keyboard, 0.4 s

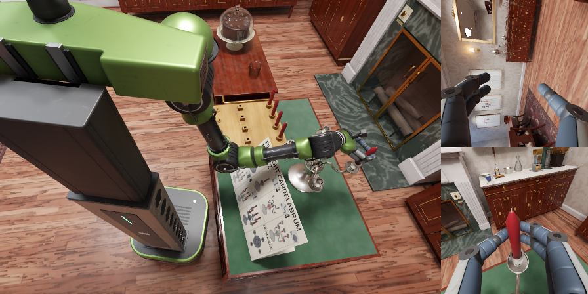R 570 713 428, 90 39 -21, -22 -1 -98, 14, tips 0 -16 145, 12 14 146, -12 15 147. L -559 734 925, -12 18 98, 2 98 -18, 80, tips 0 49 146, 12 -48 147, -12 -48 147. Base. Camera 1817, 2 85 53, 100 -2 0

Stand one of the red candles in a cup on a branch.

R> z13 thumb 0 -12 2 index 0 11 1 middle 0 12 1
